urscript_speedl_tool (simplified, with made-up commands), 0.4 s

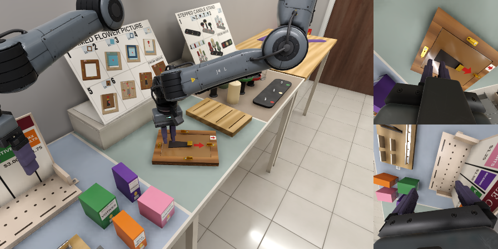R -395 379 367, 2 100 -3, -98 3 20, 94. L -64 530 643, 0 100 0, 96 0 29, 18. Base. Camera 589, 0 59 81, 100 0 0

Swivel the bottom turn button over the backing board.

right: speedl(in_tool([0.000, 0.000, 0.000, 0.00, 0.00, 0.00]), a=5)
right: rq_move(0)
left: speedl(in_tool([0.018, -0.085, 0.006, 0.00, 0.02, 0.74]), a=5)
left: rq_move(205)
set_base([0.000, 0.000, 0.000])
